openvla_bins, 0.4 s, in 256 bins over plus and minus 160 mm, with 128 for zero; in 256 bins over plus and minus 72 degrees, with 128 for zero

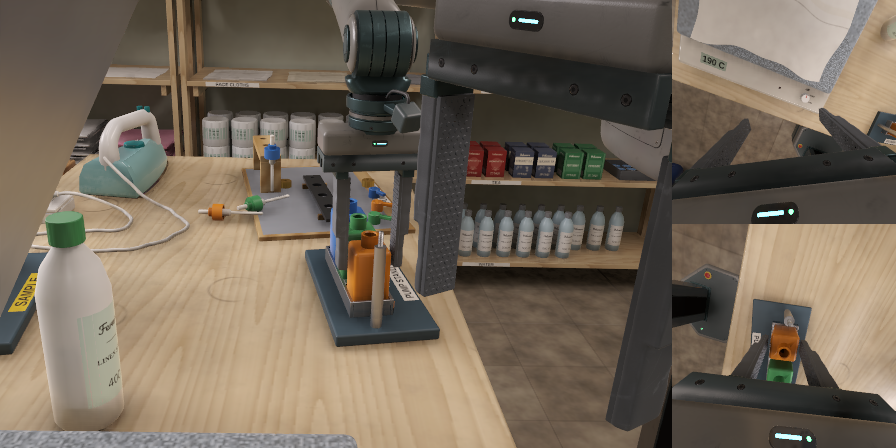R 41 41 815, -3 93 37, -98 4 -18, 58. L 96 52 339, -3 93 36, -51 -33 80, 128. Base. Camera 1278, 3 -93 -36

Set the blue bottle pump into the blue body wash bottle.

127 75 116 128 125 127 116 128 128 128 128 128 128 255 128 128 128
